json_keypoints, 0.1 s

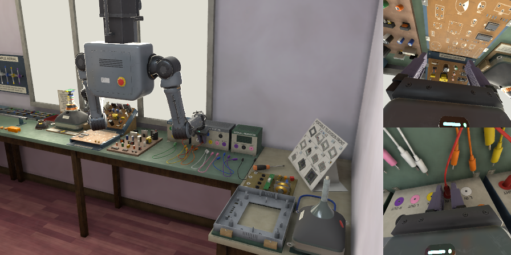R 515 -259 54, 39 -1 -92, 2 100 0, 21. L 336 439 184, 39 -1 -92, 2 100 0, 94. Base. Camera -1499 -1006 887, 87 36 -33, 38 -92 0
{"right": {"points": [468.3, -257.4, 164.0, 514.6, -279.2, 53.5, 515.6, -237.9, 53.5]}, "left": {"points": [289.9, 440.4, 294.6, 337.5, 496.3, 183.9, 335.4, 382.3, 184.1]}, "base": [0.0, 0.0, 0.000]}

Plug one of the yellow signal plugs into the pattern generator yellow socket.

{"right": {"points": [466.2, -257.2, 169.1, 512.3, -282.1, 58.5, 513.5, -234.7, 58.5]}, "left": {"points": [290.1, 440.4, 294.7, 337.7, 496.3, 184.0, 335.6, 382.3, 184.2]}, "base": [0.2, 0.0, 0.000]}
